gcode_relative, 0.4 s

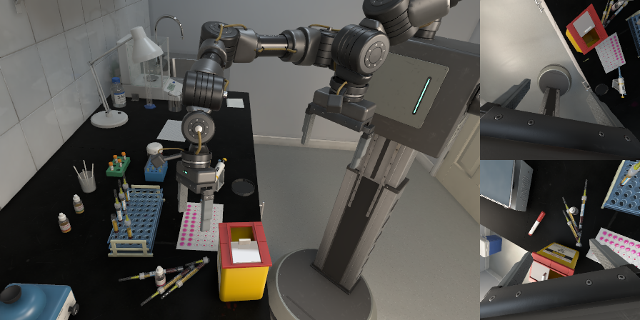R 685 -165 205, 27 26 -93, -18 -93 -32, 110. L 457 13 388, 0 0 -100, 0 -100 0, 110. Camera 998 235 705, -63 -55 -55, -70 71 9

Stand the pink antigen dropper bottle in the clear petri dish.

T1 G91 G1 X31.8 Y-16.2 Z20.9 A-13.5 B-7.3 C9.0 S110.0
T2 G91 G1 X0.0 Y0.1 Z0.0
